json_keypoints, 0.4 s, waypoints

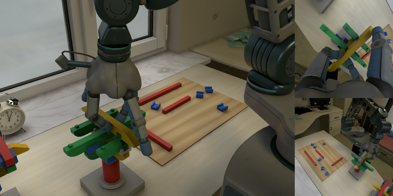R 375 284 220, 11 0 -99, -1 -100 0, 12, tips 0 -15 157, 107 0 151, 0 16 157, -108 0 150. Base. Camera -33 565 568, 63 -59 -51, -68 -73 1
{"arm": {"points": [361.1, 284.6, 339.5, 375.0, 300.4, 220.3, 374.8, 268.3, 220.3], "thumb": [0.0, -15.2, 157.3], "index": [107.2, 0.0, 150.8], "middle": [0.0, 15.9, 157.5], "ring": [-108.5, 0.0, 150.2]}, "base": [0.0, 0.0, 0.000]}

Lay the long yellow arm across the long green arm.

{"arm": {"points": [360.5, 283.0, 324.9, 374.5, 293.8, 205.8, 374.6, 273.8, 205.7], "thumb": [0.0, -11.9, 156.1], "index": [107.2, 0.0, 150.3], "middle": [0.0, 9.4, 154.6], "ring": [-108.1, 0.0, 150.4]}}
